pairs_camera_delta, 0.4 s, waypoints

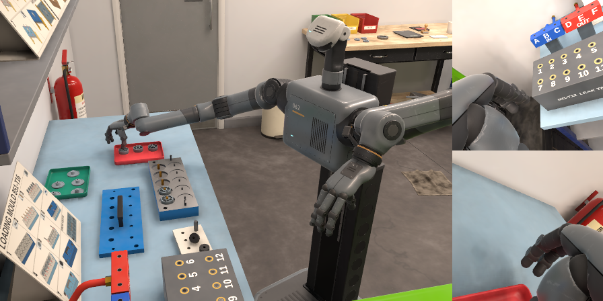R -486 -33 1975, -17 83 54, -84 -41 36, 56, tips 17 11 123, 27 83 125, 6 83 124, -13 40 67. L 250 145 1022, 0 89 46, 79 -28 54, 96, tips 17 13 122, 29 -106 123, 6 -107 125, -18 -107 121. Base. Camera 928, 1 -89 -46

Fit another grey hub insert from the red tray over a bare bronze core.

R: position x=+23 y=+5 z=-4 rotation rx=+0.0 ry=+0.0 rz=-0.1 grip=+1 thumb thumb_x=+0 thumb_y=-1 thumb_z=+0 index index_x=+0 index_y=+0 index_z=+0 ring ring_x=+0 ring_y=+0 ring_z=+0 | L: position x=+0 y=+0 z=+0 | base forward=+0 left=+0 turn_left=+0.0
